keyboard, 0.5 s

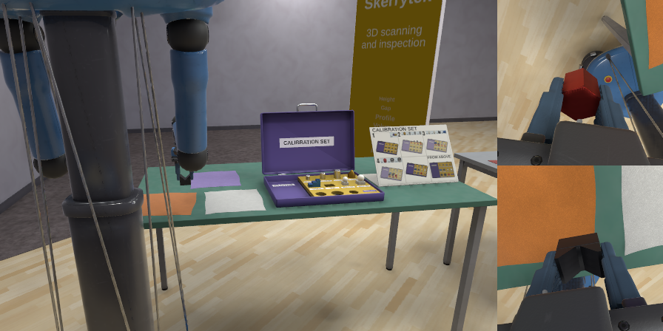R -267 458 1379, 0 100 0, 99 0 12, 44. L -604 457 1335, 0 100 0, 92 0 -40, 36. Base. Camera 594, 0 29 96, 100 1 0

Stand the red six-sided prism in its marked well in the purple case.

R> x10 L> x10 B 2 -37 0.0
